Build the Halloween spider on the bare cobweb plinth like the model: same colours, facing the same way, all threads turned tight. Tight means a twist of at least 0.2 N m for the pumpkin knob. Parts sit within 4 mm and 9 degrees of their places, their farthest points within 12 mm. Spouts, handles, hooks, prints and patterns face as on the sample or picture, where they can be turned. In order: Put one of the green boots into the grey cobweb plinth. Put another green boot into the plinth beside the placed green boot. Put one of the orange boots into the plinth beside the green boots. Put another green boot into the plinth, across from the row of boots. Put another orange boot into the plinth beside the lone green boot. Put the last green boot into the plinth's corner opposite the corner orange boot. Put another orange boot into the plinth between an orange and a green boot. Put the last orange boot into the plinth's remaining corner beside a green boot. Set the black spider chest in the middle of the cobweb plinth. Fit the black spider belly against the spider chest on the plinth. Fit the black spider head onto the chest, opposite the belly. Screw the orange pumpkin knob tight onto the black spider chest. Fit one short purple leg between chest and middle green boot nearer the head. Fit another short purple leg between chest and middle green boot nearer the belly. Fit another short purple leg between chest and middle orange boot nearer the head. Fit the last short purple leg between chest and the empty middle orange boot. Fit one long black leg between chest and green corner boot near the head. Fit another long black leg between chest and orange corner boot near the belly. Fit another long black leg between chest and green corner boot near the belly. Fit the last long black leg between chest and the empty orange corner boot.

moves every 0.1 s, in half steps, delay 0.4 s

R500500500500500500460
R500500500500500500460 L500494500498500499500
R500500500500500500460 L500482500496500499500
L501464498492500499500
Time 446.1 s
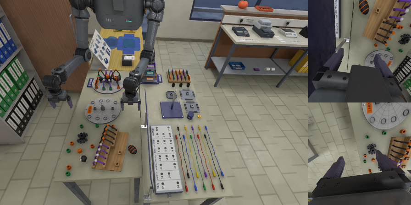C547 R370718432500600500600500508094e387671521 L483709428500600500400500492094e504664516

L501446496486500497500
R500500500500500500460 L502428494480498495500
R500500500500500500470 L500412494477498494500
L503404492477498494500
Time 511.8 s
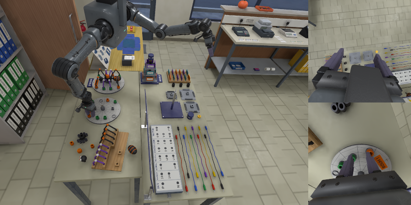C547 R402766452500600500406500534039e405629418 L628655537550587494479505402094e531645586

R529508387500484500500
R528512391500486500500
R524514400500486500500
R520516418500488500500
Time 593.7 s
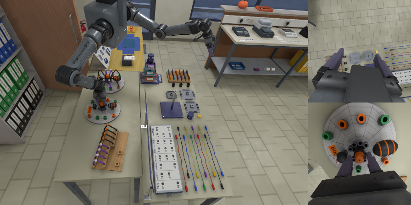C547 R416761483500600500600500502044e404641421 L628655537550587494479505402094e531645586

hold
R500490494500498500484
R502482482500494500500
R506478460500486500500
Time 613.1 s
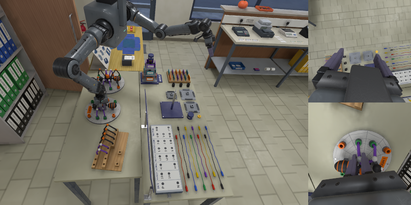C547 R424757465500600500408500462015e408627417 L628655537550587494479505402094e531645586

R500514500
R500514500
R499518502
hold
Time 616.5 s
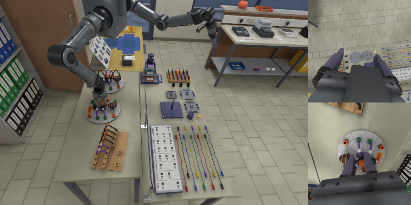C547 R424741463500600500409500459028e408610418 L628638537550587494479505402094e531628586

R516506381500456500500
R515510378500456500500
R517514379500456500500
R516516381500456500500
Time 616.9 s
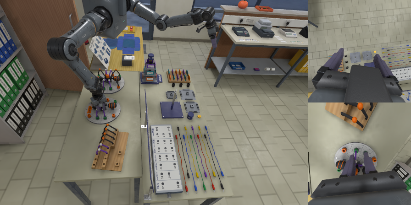C547 R426739444500600500421500439028e412600416 L628638537550587494479505402094e531628586

R516520381500458500500
R516522383500458500500
R515524384500456500500
R513528396498460499500
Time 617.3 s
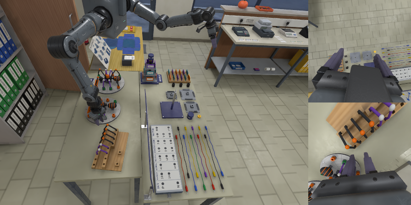C547 R430742417500600500447500415028e413598416 L628638537550587494479505402094e531628586

R511530415498468499500
R507528437499476502500
R505524461497484501500
R503518484498490499500
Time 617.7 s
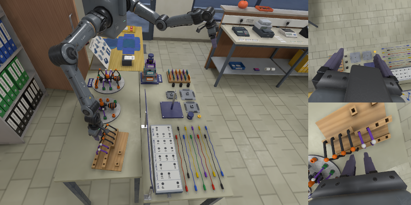C547 R433747391500600501477501403028e411608417 L628638537550587494479505402094e531628586

R499510496
R499502497
hold
hold
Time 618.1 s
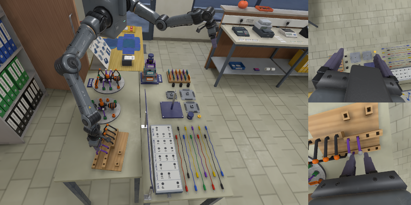C547 R435753379500600500493500400028e410623419 L628638537550587494479505402094e531627586

R500508500
R503516499
R502526501
R502532501
R500528500
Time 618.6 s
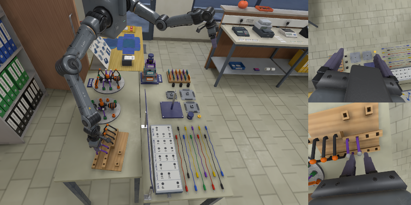C547 R435754379500600500494500400028e410625420 L628638537550587494479505402094e531627586

R500518500499498502500
R501508498
hold
hold
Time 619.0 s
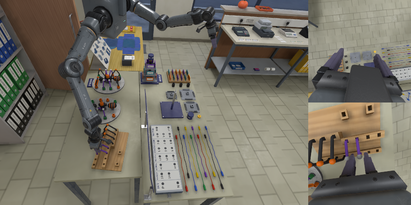C547 R435759379500600500494500400028e411632422 L628638537550587494479505402094e531627586

hold
R500502500500500500472
hold
hold
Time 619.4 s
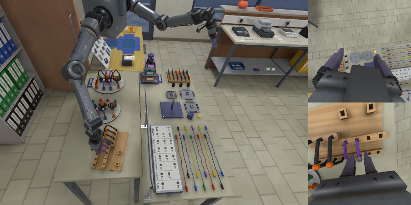C547 R435761379499600500495500400028e412635422 L628638537550587494479505402094e531627586

hold
hold
hold
hold
hold
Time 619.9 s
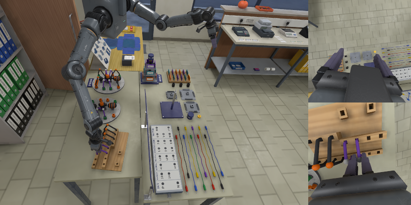C547 R435762379499600500495500400016e413635423 L628638537550587494479505402094e531627586

R500488500
R500478500
R499470497
R499466502501502498500
R499458508501504498500
R496450518500508500500
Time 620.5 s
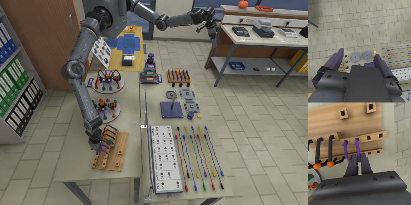C547 R435760379499600500495500400015e412634422 L628638537550587494479505402094e531627586

R492442540500516500500
R488438566500520500500
R482442589502524501500e524388492 Le500500500
R476448604503528499500
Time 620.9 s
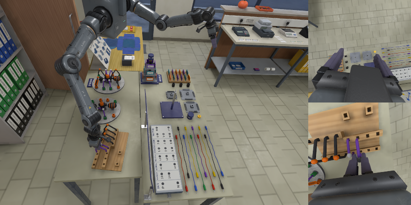C547 R435751380500600500492500400015e410624420 L628638537550587494479505402094e531627586

R474456612503528499500
R475462614502526501500
R476470617502526501500
R474476616500528500500
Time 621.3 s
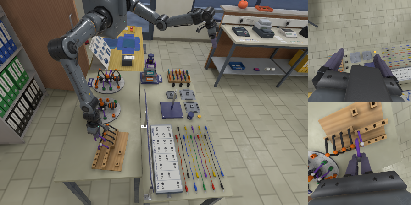C547 R432738396499600499476499403015e413600416 L628638537550587494479505402094e531627586

R474482616500528500500
R476486617501526498500
R476492617501526498500
R475498619502526501500
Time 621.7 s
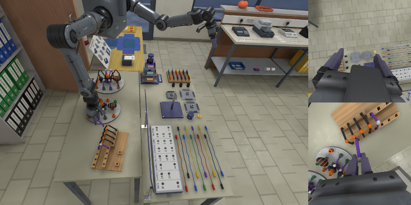C547 R426730421499600500456499410015e416586417 L628638537550587494479505402094e531627586

R475506620502526501500
R474510618500526500500
R474518616500528500500
R475526614500528500500
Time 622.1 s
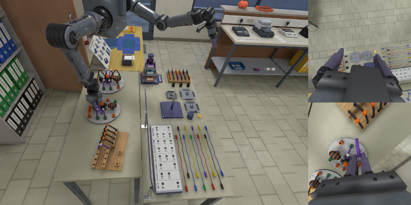C547 R420727448500600500438500422015e415586418 L628638537550587494479505402094e531627586

R475536612500526500500
R476546606500526500500
R478558592500524500500
R483566572500522500500
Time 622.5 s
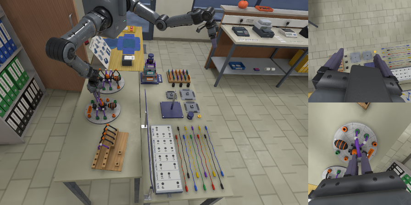C547 R415731474500600500423500437015e409602417 L628638537550587494479505402094e531627586

R491564550500520500500
R497556527500514500500
R499538510501508498500
R499522502501504498500
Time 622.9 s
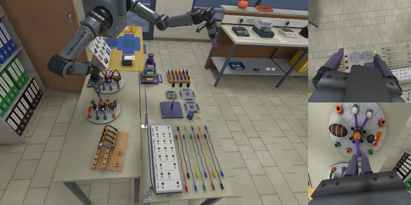C547 R409742496499600500412499453015e397630425 L628638537550587494479505402094e531627586

R498510499500502500500
hold
hold
R500500500
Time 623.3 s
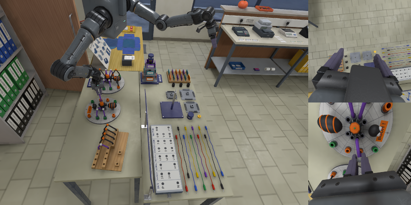C547 R408753501500600500408500462015e393642433 L628638537550587494479505402094e531627586

R502504501
R502506501
R501508498
R501510498
R500510500
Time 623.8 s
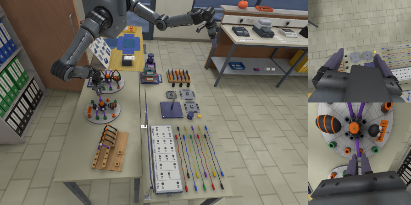C547 R408753501500600500408500462015e393643434 L628638537550587494479505402094e531628586

R499510502
R500510500
R500510500
R500510500
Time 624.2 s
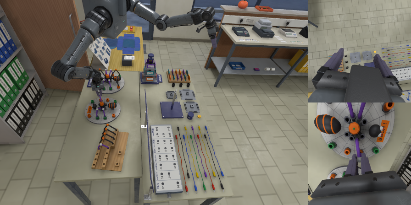C547 R409755501500600500408500462015e393644434 L628638537550587494479505402094e531628586

R500510500
R500512500
R500512500
R502512501
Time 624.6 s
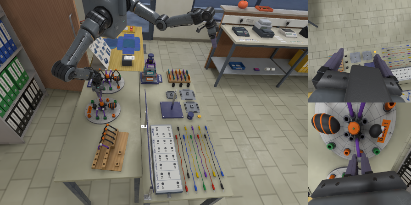C547 R409757501500600500408500462015e393645435 L628638537550587494479505402094e531627586

R502512501
R500512500
R500516500
hold
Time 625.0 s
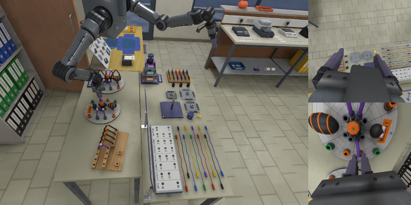C547 R408760501500600500408500462015e393646436 L628638537550587494479505402094e531628586

hold
R500508500500500500513
R500502500
R500500500
hold
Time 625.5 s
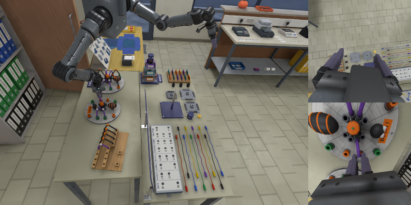C547 R409760501500600500407500462015e393647436 L627638537550587494479505402094e531627586

hold
hold
hold
hold
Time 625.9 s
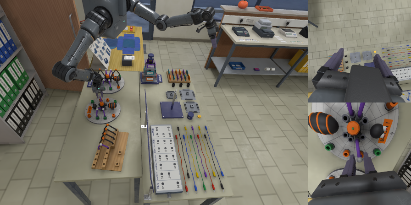C547 R409760501500600500407500462028e393647436 L628638537550587494479505402094e531628586

R500490500
R500476500
R500466494500498500500
R503462484500494500500
R509466461500488500500
R516472438500482500500
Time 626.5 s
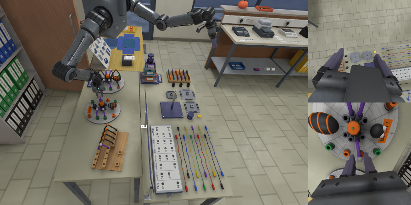C547 R409759501500600500407500462028e393646435 L628638537550587494479505402094e531627586

R522476414500476500500
R524478400500472500500
R526480390500470500500
R526484388500470500500
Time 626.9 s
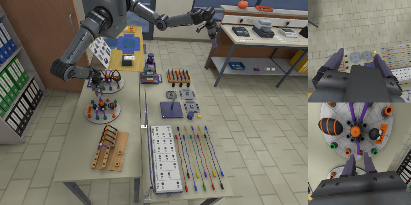C547 R410752497500600500409500457028e394639430 L627638538550587494479505402094e531627586

R526488388500470500500
R526490388500470500500
R526492388500470500500
R526494388500468500500
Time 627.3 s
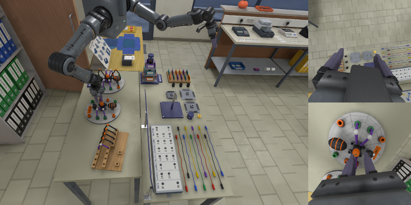C547 R415746476500600500420500440028e403621421 L628638537550587494479505402094e531628586

R526496388500468500500
R527496387500470500500
R527498387500470500500
R526502388499470502500
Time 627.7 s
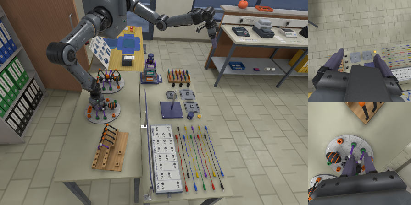C547 R421744451500600500437500423028e409606417 L628638537550587494479505402094e531628586

R526506388500470500500
R526510390500470500500
R524516396498470499500
R524522407498472499500
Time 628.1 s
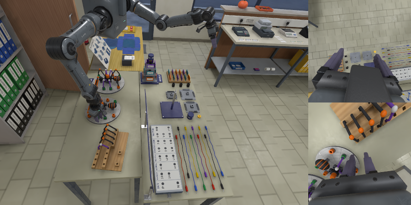C547 R427743425500600500457500410028e411600417 L628638537550587494479505402094e531628586

R517528428500478500500
R511532451500484500500
R507530475499490502500
R503522491497494501500
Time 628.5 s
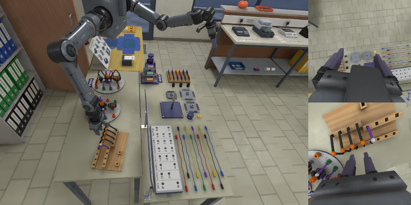C547 R432746401500600500479500402028e410605417 L628638537550587494479505402094e531628586

R499510496
hold
R500500500500500500500
hold
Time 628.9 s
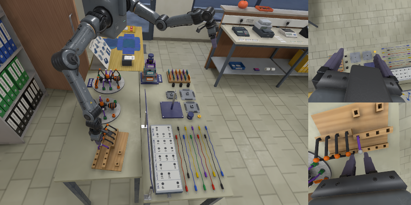C547 R435752389500600501493501400028e410617418 L628638537550587494479505402094e531627586

R500502500
R501508498
R503516499
R504526501
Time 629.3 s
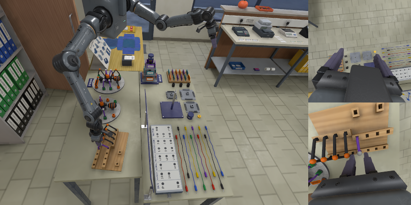C547 R435753389500600500494500400028e410619418 L628638537550587494479505402094e531627586

R502532501
R500528500
R500520500
R500510500
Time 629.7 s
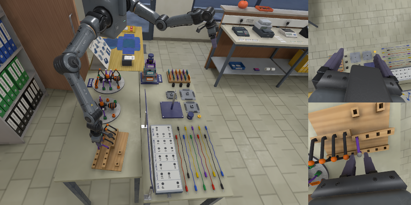C547 R435756388499600500494500400028e410621419 L628638537550587494479505402094e531627586

hold
hold
R500500500500500500473
hold
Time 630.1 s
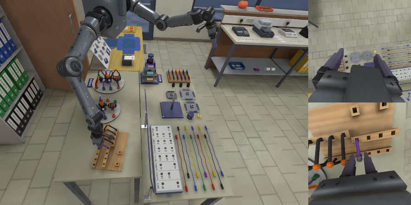C547 R436761388500600500494500400028e411628420 L628638537550587494479505402094e531627586

hold
hold
hold
hold
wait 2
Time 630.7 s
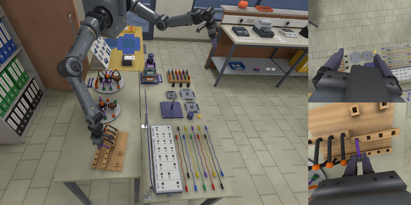C547 R436762388500600500494500400016e411628421 L628638537550587494479505402094e531627586

R500490500
R500478500
R501468498
R500462500
R499452502
R500442506501504498500
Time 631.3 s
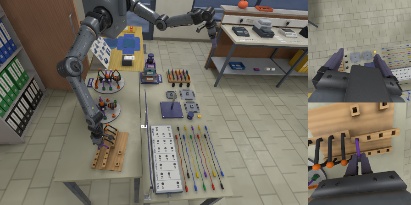C547 R436761389500600500494500400015e411627420 L628638537550587494479505402094e531628586

R498438525500516500500
R493442550502528501500
R488450583502538501500
R486458605500544500500
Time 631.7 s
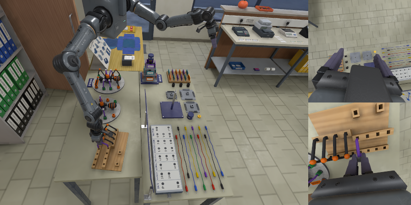C547 R436752389500600500494500400015e410618418 L628638537550587494479505402094e531628586

R484468617500548500500
R483476621501548498500
R483482621501548498500
R482488623502548501500
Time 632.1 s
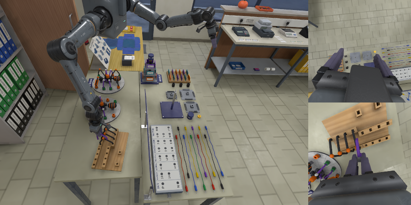C547 R434739400499600500474500403015e412599417 L628638537550587494479505402094e531628586

R484492624502548501500
R484496624500548500500
R482500623500548500500
R482504623500546500500
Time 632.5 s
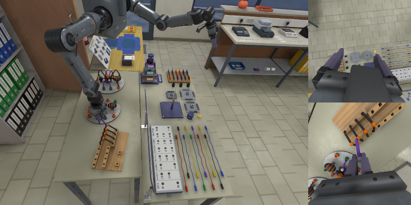C547 R430733426500600499441500419015e413590417 L628638537550587494479505402094e531627586

R485508622500546500500
R485514622502548501500
R483522621500548500500
R484532617500546500500
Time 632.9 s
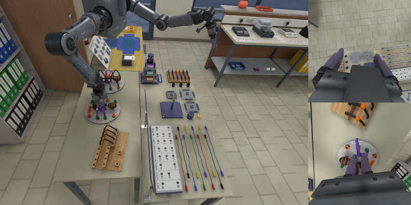C547 R427732454500600500415500447015e411596417 L628638537550587494479505402094e531627586

R484546605500544500500
R486558588500542500500
R491560561500534500500e479588548
R496556535500526500500e492560535
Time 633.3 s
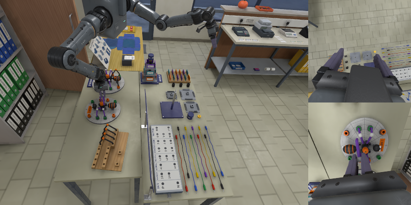C547 R423735481500600500402500481015e406617419 L628638537550587494479505402094e531627586

R500542513501516498500
R499526504500508500500
R500512500500504500500
hold
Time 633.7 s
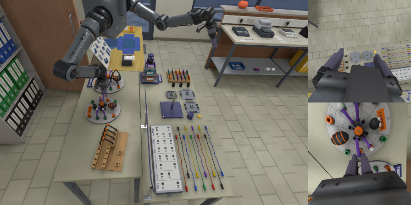C547 R420747501499600500401499512015e399641430 L627638538550587494479505402094e531627586

hold
hold
R498502499
R498504499
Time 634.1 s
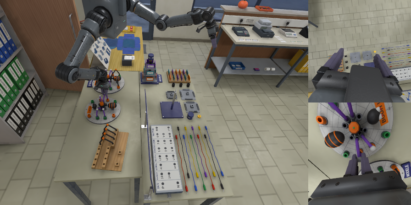C547 R420754503500600500402500521015e398646433 L628638537550587494479505402094e531627586

R500508500
R500510500
R500510500
R500510500
R502510501
